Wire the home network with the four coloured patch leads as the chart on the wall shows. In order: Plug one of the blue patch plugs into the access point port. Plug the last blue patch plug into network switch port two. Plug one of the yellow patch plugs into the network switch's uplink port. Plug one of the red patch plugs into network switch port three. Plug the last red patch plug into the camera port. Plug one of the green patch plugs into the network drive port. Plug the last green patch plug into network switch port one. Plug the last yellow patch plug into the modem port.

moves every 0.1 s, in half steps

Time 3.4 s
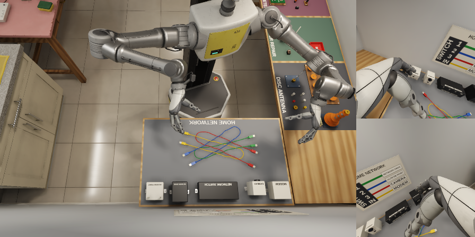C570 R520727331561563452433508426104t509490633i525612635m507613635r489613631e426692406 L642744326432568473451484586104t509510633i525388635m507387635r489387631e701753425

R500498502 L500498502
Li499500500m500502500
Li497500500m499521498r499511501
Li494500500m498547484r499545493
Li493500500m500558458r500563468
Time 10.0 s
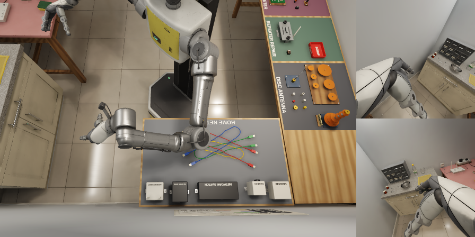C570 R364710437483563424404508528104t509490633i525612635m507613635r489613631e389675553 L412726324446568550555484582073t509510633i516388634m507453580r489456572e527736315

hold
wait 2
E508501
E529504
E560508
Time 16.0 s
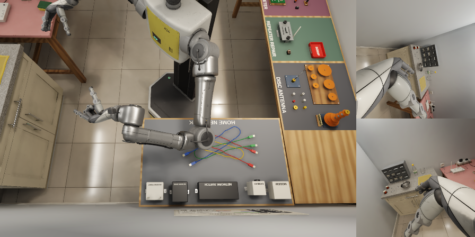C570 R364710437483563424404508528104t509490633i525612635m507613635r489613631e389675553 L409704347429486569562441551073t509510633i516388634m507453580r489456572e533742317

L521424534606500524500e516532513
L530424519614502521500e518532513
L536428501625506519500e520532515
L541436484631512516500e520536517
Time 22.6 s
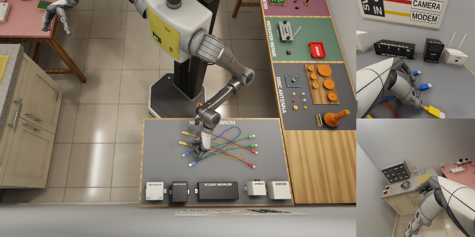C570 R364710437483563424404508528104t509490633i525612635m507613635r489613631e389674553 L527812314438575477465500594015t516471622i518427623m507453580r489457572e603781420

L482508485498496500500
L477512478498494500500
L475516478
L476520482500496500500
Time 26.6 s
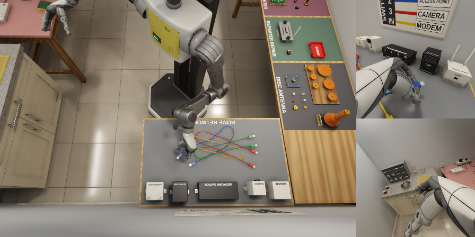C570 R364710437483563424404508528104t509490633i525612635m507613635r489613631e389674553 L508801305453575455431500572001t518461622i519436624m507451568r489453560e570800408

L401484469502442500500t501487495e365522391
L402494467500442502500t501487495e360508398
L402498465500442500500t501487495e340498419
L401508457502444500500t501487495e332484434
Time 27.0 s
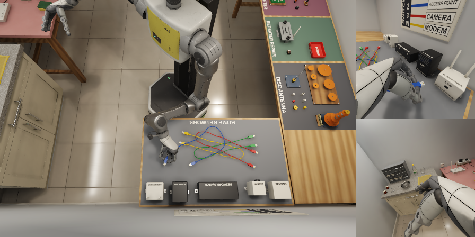C570 R364710437483563424404508528104t509490633i525612635m507613635r489613631e389674553 L488800297475575439407499537001t518461622i519436624m507451567r489453560e540803389

L409518448502446500500t501487495e334470447
L434532442500456500500t501487495e369464456
L460540443500468500500t501487495
L484534457500482502500t501487495
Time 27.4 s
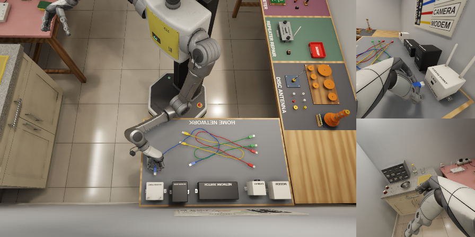C570 R363710437483563424404508528104t509490633i525612635m507613635r489613631e389674553 L475807285494576435400500508001t518461622i519436624m507451567r489453560e512796379

L500522472502492502500t501487495
L504510486t501487495
L503504492t501487495
Lt501487495
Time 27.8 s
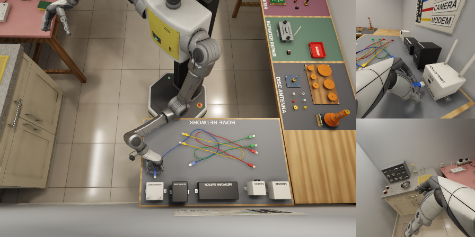C570 R364710437483563424404508528104t509490633i525612635m507613635r489613631e389674553 L475810282495576435400499506001t518461622i519436624m507451567r489453560e510794376

Lt501487495
Lt501487495
Lt501487495
Lt501487495
L502500500t501487495
Lt501487495
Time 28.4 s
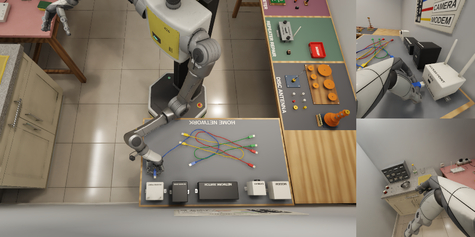C570 R364710437483563424404508528104t509490633i525612635m507613635r489613631e389674553 L475810282495576435400499506001t518461622i519436624m507451567r489453560e510794376

Lt501487495
L504500499498500500500t501487495
L505500493492502499500t501487495
L508500485488504496500t501487495
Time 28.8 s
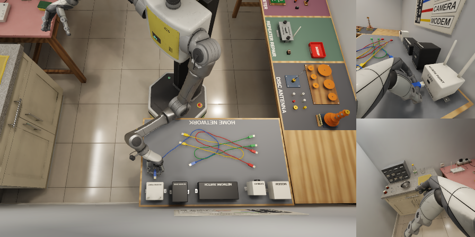C570 R364710437483563424404508528104t509490633i525612635m507613635r489613631e389674553 L475810281495574433400500507001t518461622i519436624m507451567r489453560e511795376

L507500483t501487495
L505500482496502499500t501487495
L502498486t501487495
L503498490t501487495
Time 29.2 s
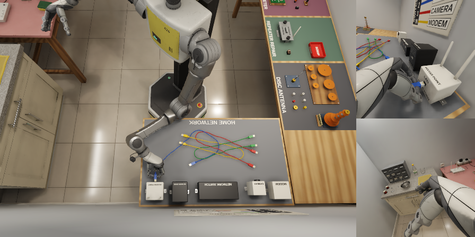C570 R364710437483563424404508528104t509490633i525612635m507613635r489613631e389674553 L476810278495572431400501509001t518461622i519436624m507451567r489453560e512795374

L503498492t501487495
L503500492t501487495
L503500492t501487495
L503500492t501487495
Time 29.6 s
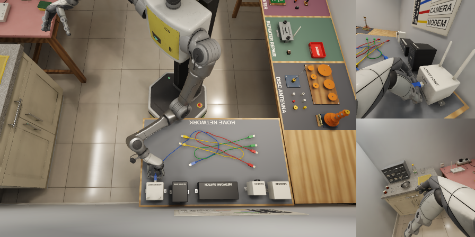C570 R364710437483563424404508528104t509490633i525612635m507613635r489613631e389674553 L476810276495572431400501509001t518461622i519436624m507451567r489453560e512794373

L501500494t501487495
Lt501487495
Lt501487495
L502500498t501487496
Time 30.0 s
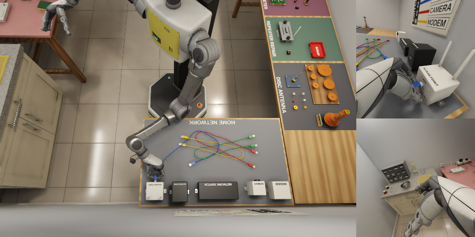C570 R364710437483563424404508528104t509490633i525612635m507613635r489613631e389674553 L476810276495572430400501509001t518461622i519436624m507451567r489453560e512794373

Lt501487496
Lt502484494i503515492m500500501r500501500
L503500496t503476489i505523486r500501501
Lt504471486i506526483
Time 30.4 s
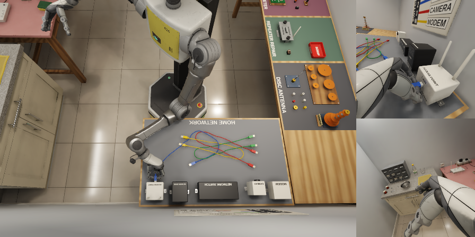C570 R364710437483563424404508528104t509490633i525612635m507613635r489613631e389674553 L476810276495572430400501509001t518461622i519437623m507451568r489454561e512794373

L501500492t504471485i506526483
L502500488t504471485r500500499
L502502486t504471485m500500499
L502502486t504471486
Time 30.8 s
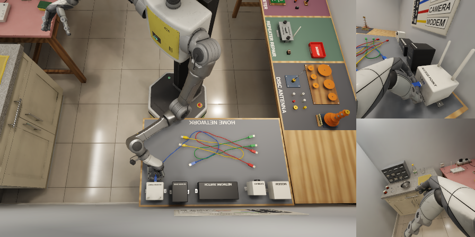C570 R364710437483563424404508528104t509490633i525612635m507613635r489613631e389674553 L476810274495572430400501508001t518461622i519437623m507451568r489454560e511793372

L500502484t504471486
L501502482t504471486
L500504484t504471486
L501504482t504471486
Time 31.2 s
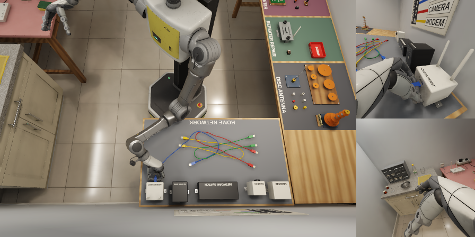C570 R364710437483563424404508528104t509490633i525612635m507613635r489613631e389674553 L476810273495572430400501508001t518461622i519437623m507451567r489454560e511793371

Lt504471486
Lt504471486
Lt504471486
Lt504471486
L500502486t504471486
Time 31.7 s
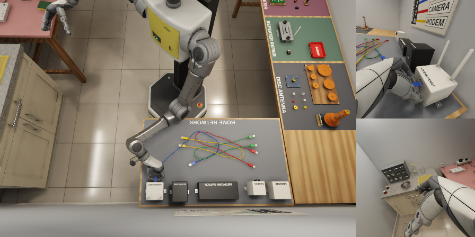C570 R364710437483563424404508528104t509490633i525612635m507613635r489613631e389674553 L476810273495572431400501508001t518461622i519437623m507451567r489454560e511793371

L501502492t504471486
L502500500t504471486
L501498506t504471486
L501498508t504471486
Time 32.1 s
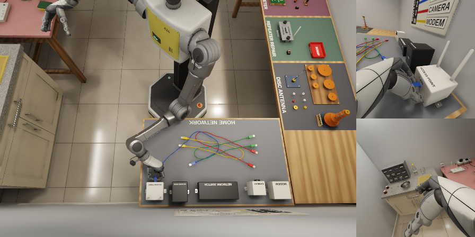C570 R364710436483563424404508528104t509490633i525612635m507613635r489613631e389674553 L476810273495572430400501508001t518461622i519437623m507451567r489454560e511793371

L501498508t504471486
Lt504471485
Lt504471485
Lt504471485
L501500504t504471485
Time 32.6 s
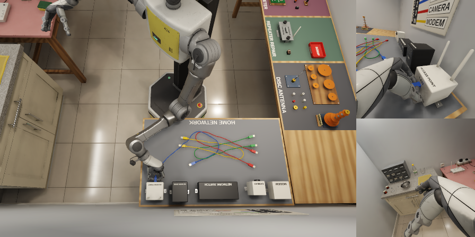C570 R364710437483563424404508528104t509490633i525612635m507613635r489613631e389675553 L476810274495572430400501509001t518461623i519437623m507451567r489454560e511793372

L501500496t504471485
L501502490t502478490i504521488
L501502490t501492497i502508497
L501500492t500501500i500500501
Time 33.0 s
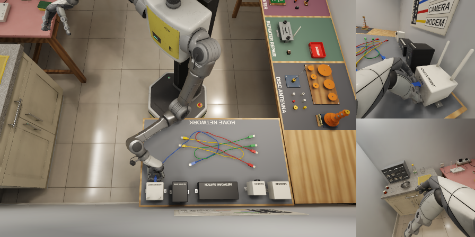C570 R364710437483563424404508528104t509490633i525612635m507613635r489613631e389674553 L476810273495572430400501508001t518461622i520436624m507451567r489454560e511793371

L503500496i499499500
L504500499t500501500
L504500501i500499499
Lt500502500i500497500
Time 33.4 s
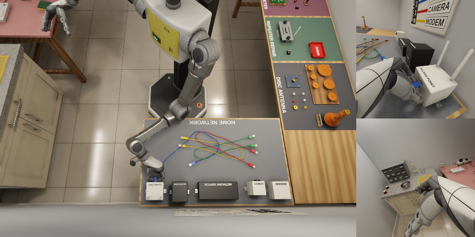C570 R364710437483563424404508528104t509490633i525612635m507613635r489613631e389674553 L476810273495572431400501509004t517464622i519435623m507451567r489454560e511793371

Lt499503500i499496500
Li499498500
L502498502m500500501r500500501
L501488506i500501500m500501506r500502505
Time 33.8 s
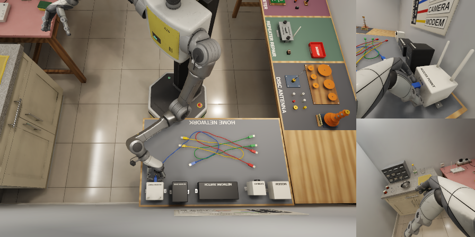C570 R364710437483563424404508528104t509490633i525612635m507613635r489613631e389674553 L476810273495572431400501509009t517466623i518432623m507451568r489454561e511793371

L504476513m500502508r500502508
L513462524500506500500m500502508r500502508e519510507
L527452534500514500500t500502500i500498500m500500506r500501506
L558456543500528500500t499505500i499495500m500500502
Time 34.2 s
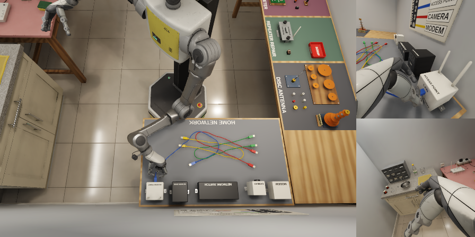C570 R364710437483563424404508528104t509490633i525612635m507613635r489613631e389675553 L480801279489572431401501516009t517467623i518431624m507453577r489457570e515796374

L586466545500540500500m500500502r500500502
L603484540502546498500m500500502e658528542
L606498534502550498500i500499500e676512539
L603508528502552498500m500500502e679496545
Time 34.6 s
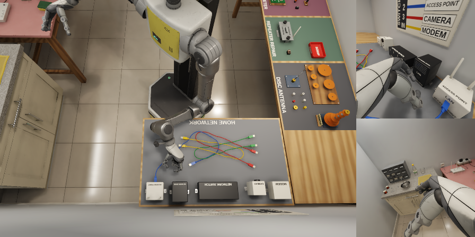C570 R364710437483563424404508528104t509490633i525612635m507613635r489613631e389674553 L500799288467573440413501549015t516471623i518427624m507453579r489456571e546801383

L601508527502552500500e676480553
L601508527502552500500e678460553
L601510527502552500500e680438555
L603516526500550500500e674416556
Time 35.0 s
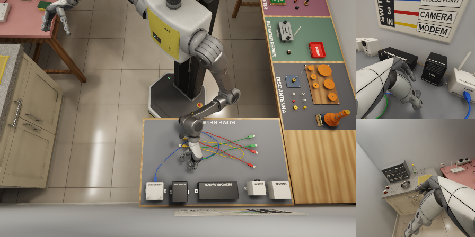C570 R364710437483563424404508528104t509490633i525612635m507613635r489613631e389675553 L520801294448574458438501578015t516471623i518427624m507453580r489456571e584793395

L605522526500546500500e659400556
L593528524502536500500
L574528519502526500500
L549524511500514500500
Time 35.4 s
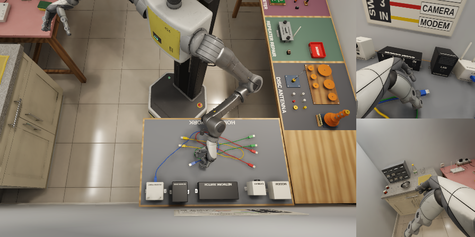C570 R364710437483563424404508528104t509490633i525612635m507613635r489613631e389674553 L536807300439575472459500591015t516471623i518427624m507453580r489456571e610775405

L529516506
L516510504
L508504503
L504502501
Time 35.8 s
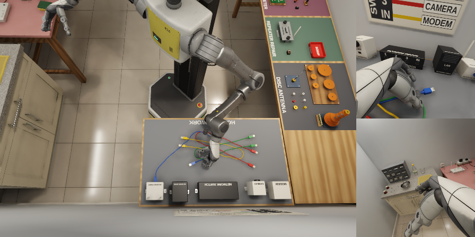C570 R364710437483563424404508528104t509490633i525612635m507613635r489613631e389674553 L539809300439574472459500591015t516471623i518427624m507453580r489456571e613773408

hold
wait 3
L496502499
L488506496
L477512492500502500500
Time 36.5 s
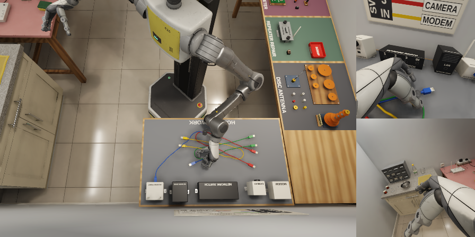C570 R364710437483563424404508528104t509490633i525612635m507613635r489613631e389674553 L538810300439574472459500591015t516471623i518427624m507453580r489456571e611774408

L467516489
L468522487500502500500e477522478
L471528490t500498500i500502500e476520482
L483524493t501494500i501505500
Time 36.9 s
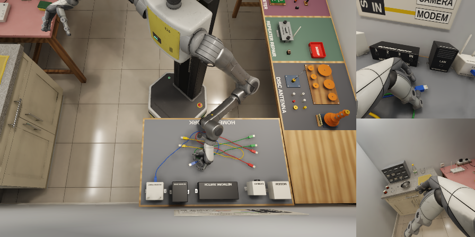C570 R364710437483563424404508528104t509490633i525612635m507613635r489613631e389674553 L531815297439575473460500592015t516471623i518427624m507453580r489456571e607779404

L492516499
L498508502t501494500i501505500
Lt501494500i500505500
L502500500t501494500i500505500
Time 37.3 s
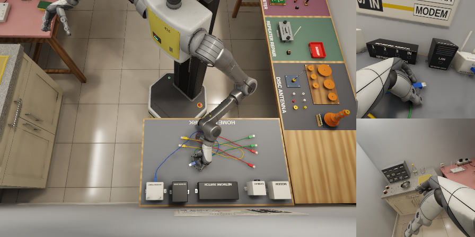C570 R364710437483563424404508528104t509490633i525612635m507613635r489613631e389674553 L530817297439574473460500592004t517464623i519434624m507453580r489456571e605780404

Lt501494500i500505500
Lt500497499i500502499
Lt500493497i501506497m500500498r500500498
Lt501489495i502510494m500500496r500500497
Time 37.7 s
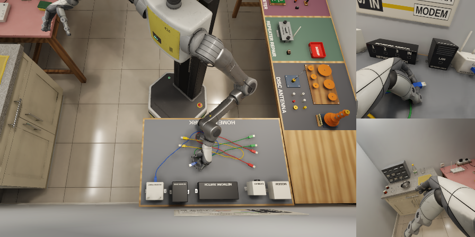C570 R364710437483563424404508528104t509490633i525612635m507613635r489613631e389674553 L530817297439575473460500592001t518462623i518435624m507453580r489456571e605780404

Lt501488495i502512494r500500497
Lt501488496m500500496r500500497
Lt501488496m500500497r500500497
Lt501488496m500500497r500500497
